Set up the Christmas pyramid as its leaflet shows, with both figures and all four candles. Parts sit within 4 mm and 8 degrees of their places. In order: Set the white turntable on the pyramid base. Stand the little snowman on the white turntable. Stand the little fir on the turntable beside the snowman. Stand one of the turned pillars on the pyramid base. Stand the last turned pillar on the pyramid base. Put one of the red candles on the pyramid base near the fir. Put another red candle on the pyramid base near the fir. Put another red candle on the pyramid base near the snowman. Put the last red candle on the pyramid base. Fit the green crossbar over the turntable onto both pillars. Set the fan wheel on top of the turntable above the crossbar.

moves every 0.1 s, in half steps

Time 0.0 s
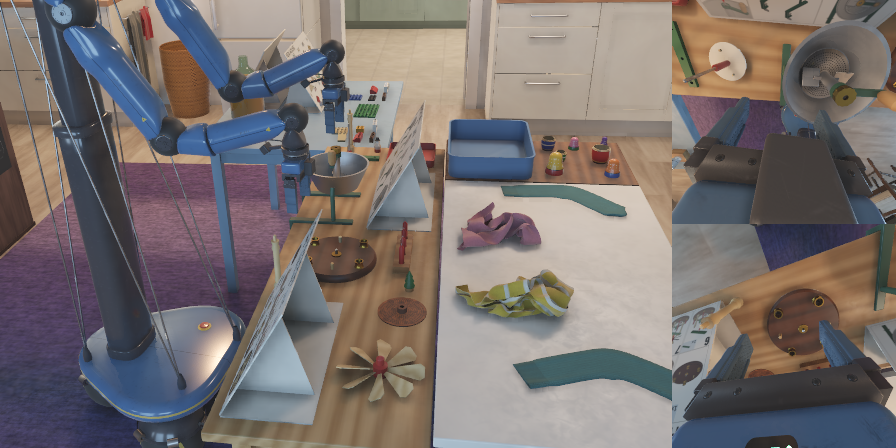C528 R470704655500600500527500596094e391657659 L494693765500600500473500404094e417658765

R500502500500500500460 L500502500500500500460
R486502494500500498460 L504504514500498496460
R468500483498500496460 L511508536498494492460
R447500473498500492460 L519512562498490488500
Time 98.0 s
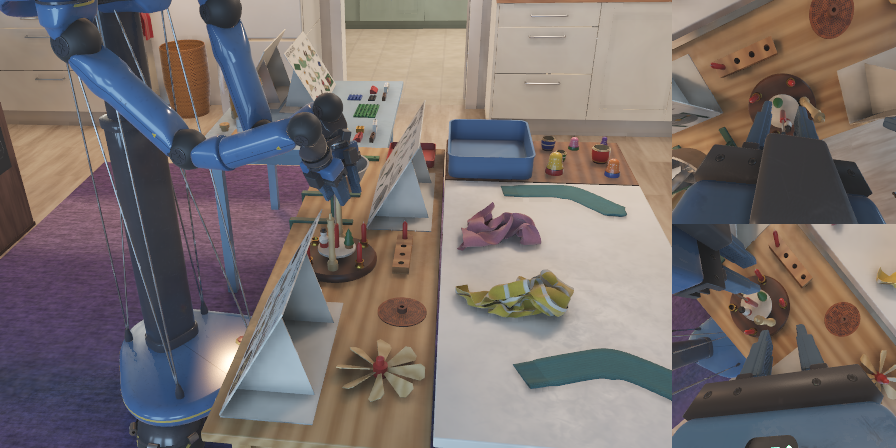C528 R496687626527590534578500437035e408656635 L507699655522596484436502423034e443680715

L580546556502470499500
L575550556501470497500
L575550556499468498500
L577550556497466499500
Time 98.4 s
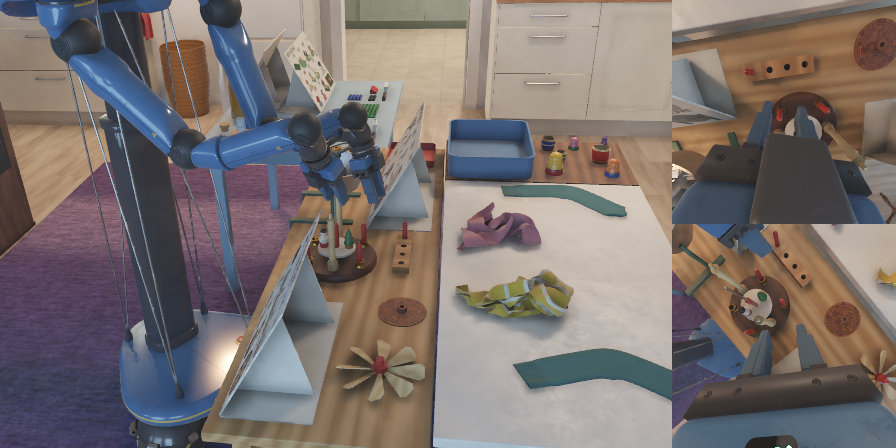C528 R496687626527590534578500437035e408656635 L524709667525596490456502410034e448679718

L579550555497468499500
L572550549499472498500
L562552539498474496500
L543550523498480496500
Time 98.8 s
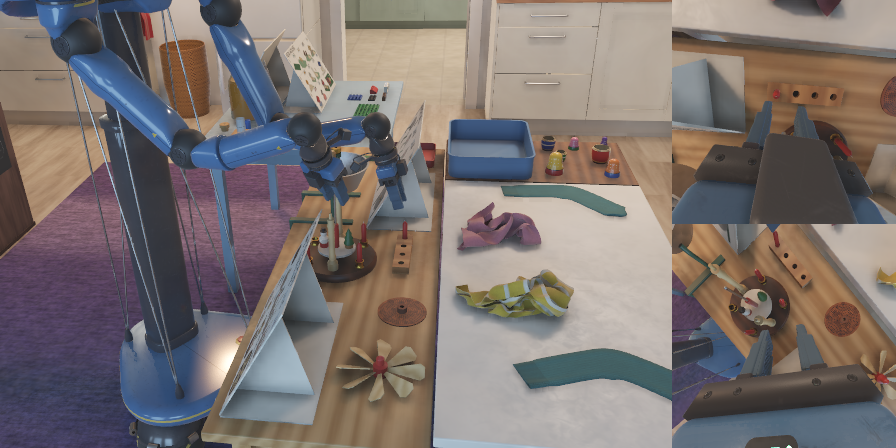C528 R496687626527590534578500437035e408656635 L540720678528596495477501403034e454677720

L522546513498484496500
L508530503
L500514500
L500504500500500500500
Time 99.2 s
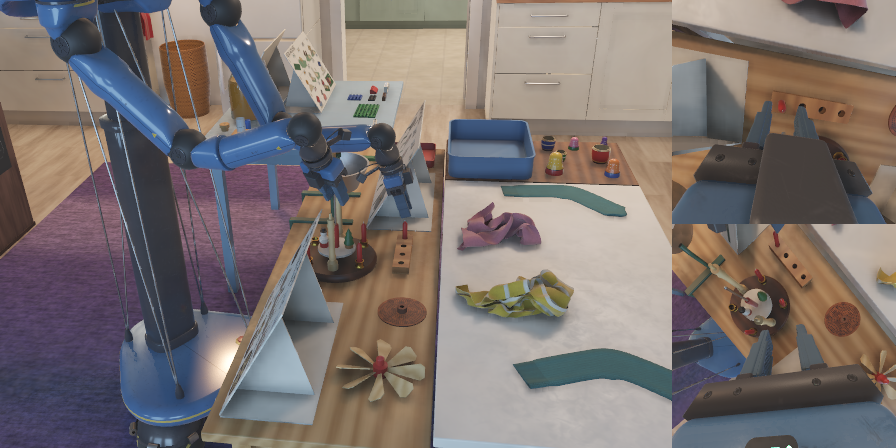C528 R496687626527590534578500437035e408656635 L543726680529596496484501401034e455677720

L500502500
hold
L500516500
L500536500
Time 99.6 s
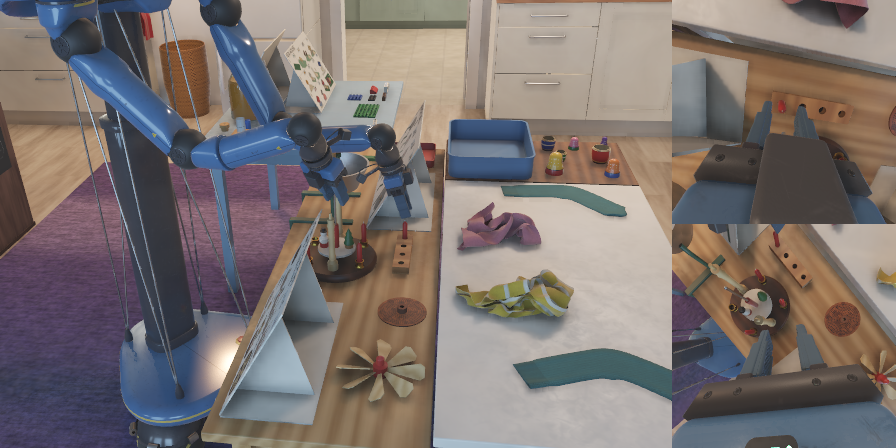C528 R496687626527590534578500437035e408656635 L543727680529596496484501401034e455677720

L500554500
L500562500499498498500
L500554500
L498538501
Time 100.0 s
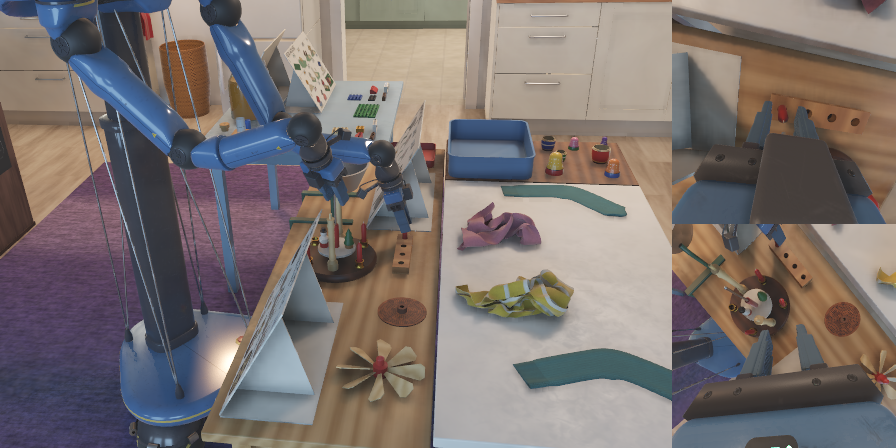C528 R496687626527590534578500437035e408656635 L543739680529596496485500401034e455677720

L500520500
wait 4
L500502500500500500474
hold
hold
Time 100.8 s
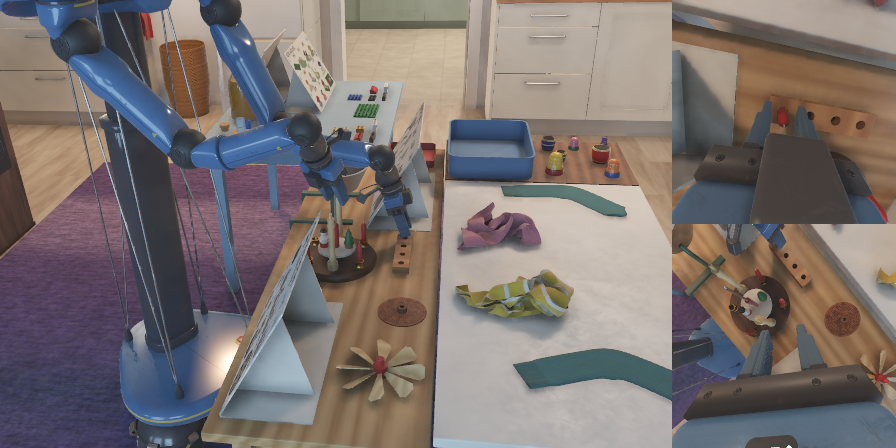C528 R496687626527590534578500437035e408656635 L543742680530595496485500401034e455677720

hold
hold
hold
hold
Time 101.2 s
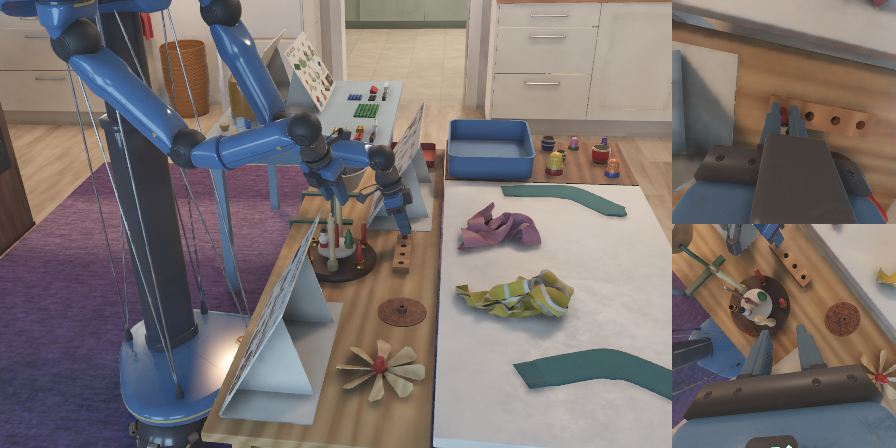C528 R496687626527590534578500437035e408656635 L543742680530595496485500401013e455677720

hold
L500496500
L500478500
L493456504
L471438514
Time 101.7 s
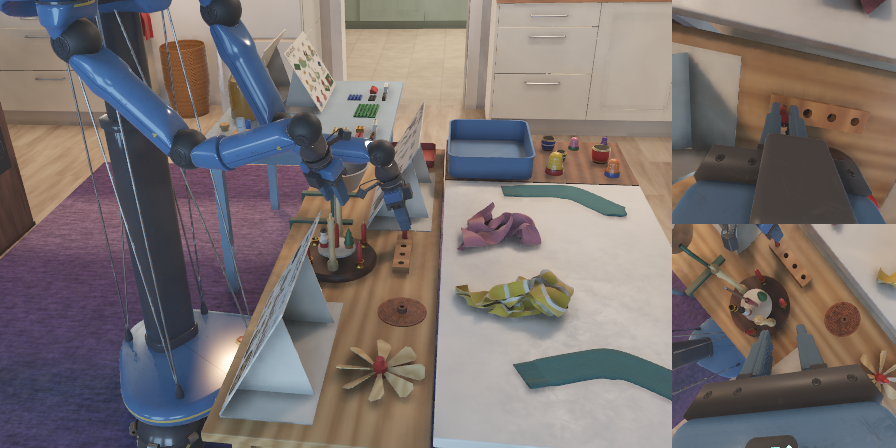C528 R496687626527590534578500437035e408656635 L542736680530595496485500401013e454677720

L447438529
L425458542
L412480553
L409494554
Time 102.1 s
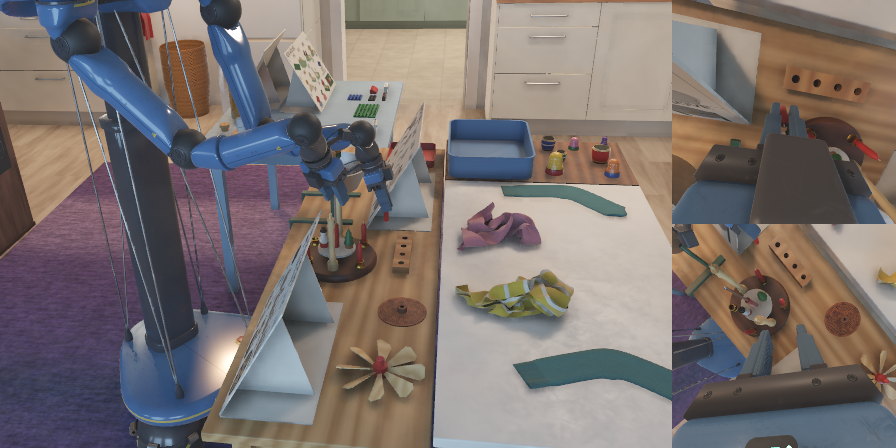C528 R496687626527590534578500437035e408656635 L527726688530595496485500401013e440684728

L406502549501502502500
L400504537
L397504518
L398502493
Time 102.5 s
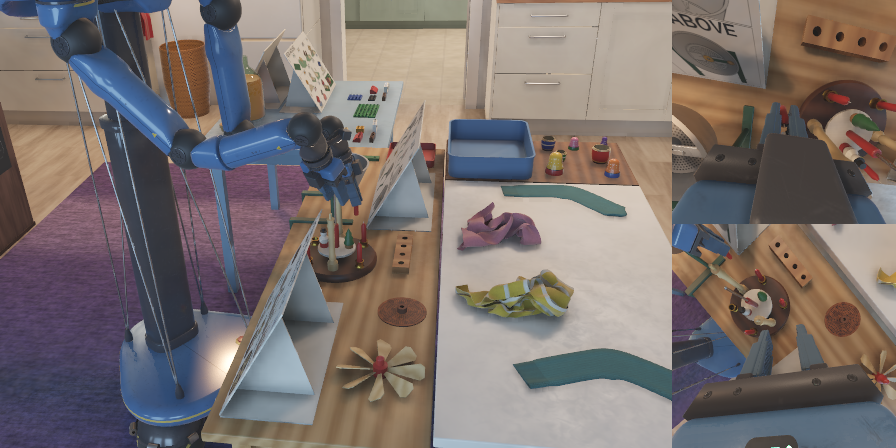C528 R496687626527590534578500437035e408656635 L506726696530595496484500401013e421687738

L403502468
L415504442
L429506428
L441508431
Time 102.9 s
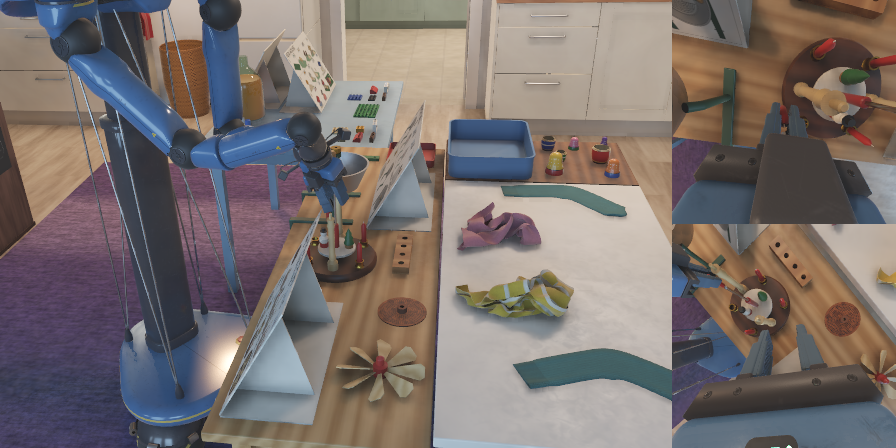C528 R496687626527590534578500437035e408656635 L487725685530595496484501401013e415686743

L452512444
L464518460
L475520477
L488514490
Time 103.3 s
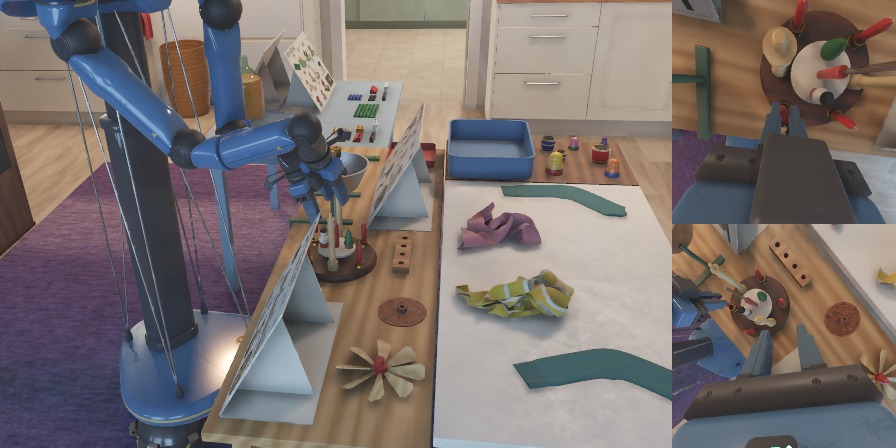C528 R496687626527590534578500437035e408656635 L479728676530595496484501401013e416687743

hold
hold
hold
L500504500
L500510500
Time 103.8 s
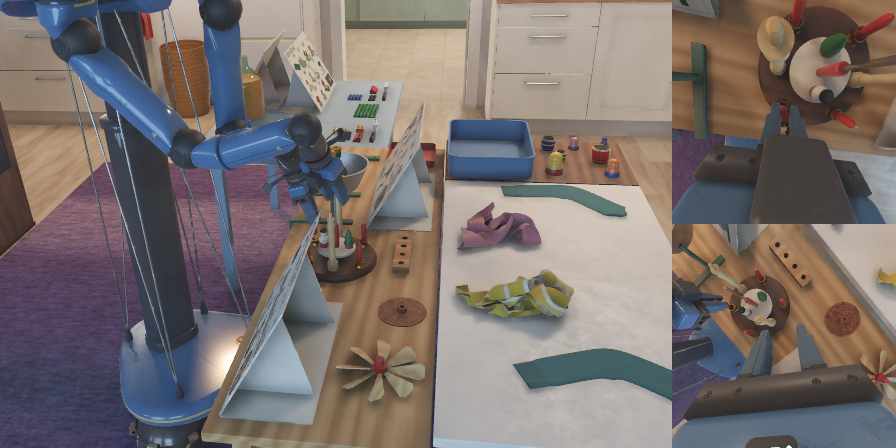C528 R496687626527590534578500437035e408656635 L479729676529596496484500401013e416687743

L500514500
L500514500
L500512500497500499500
L500512500
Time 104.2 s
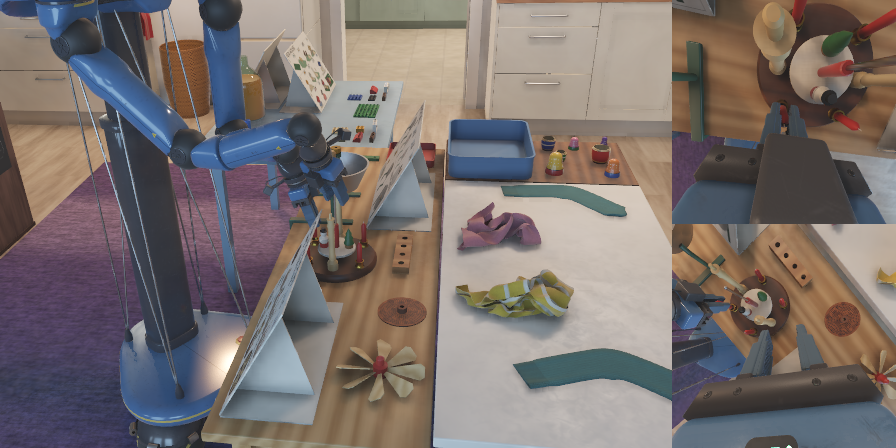C528 R496687626527590534578500437035e408656635 L479731676529595495484500401013e416687743

L500514500
L500514500
L500512500
L500512500
